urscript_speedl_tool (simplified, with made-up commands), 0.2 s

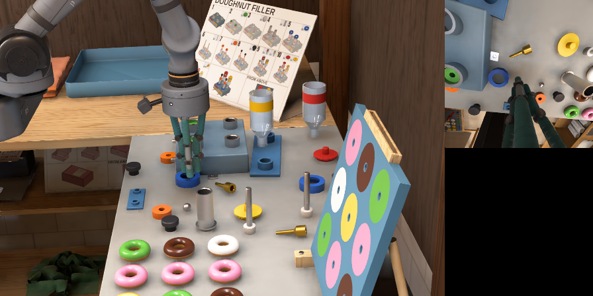R -101 702 1462, 0 100 0, 84 0 -55, 16. Camera 764, -2 41 91, 100 4 0

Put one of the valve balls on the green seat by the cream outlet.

speedl(in_tool([0.136, -0.088, -0.119, 0.00, 0.00, 0.00]), a=5)
rq_move(255)
